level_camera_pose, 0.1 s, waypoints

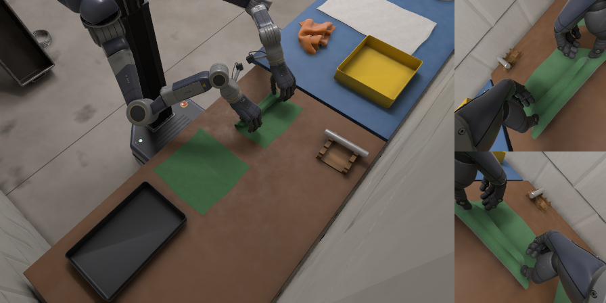R 86 1017 730, 1 100 -1, 89 -1 -46, 24, tips 15 27 124, 21 67 125, 4 66 125, -12 67 122, -28 69 109. L 204 1017 859, 0 100 0, -53 0 85, 24, tips 15 -27 124, 21 -66 125, 4 -66 126, -12 -67 121, -27 -69 109. Base. Camera 1910, 0 86 51, 100 0 0
R522754433501600499589499454024t500500500i500500500m500500500r500500500l500500500 L551754465500600500447500585024t500500500i500500500m500500500r500500500l500500500 B500500500

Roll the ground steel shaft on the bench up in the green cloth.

R523756432501600499589499454024i500499500 L552756463500600500447500585024 B499500500
